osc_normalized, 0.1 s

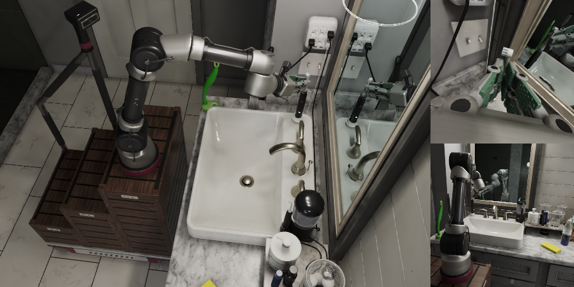R 909 105 1204, 69 55 -47, 62 -79 -1, 8. Camera 729 -978 2226, -9 60 -80, 99 13 -1

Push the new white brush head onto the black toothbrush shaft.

[0.001, -0.001, -0.022, 0.000, 0.000, 0.000, 1.00]
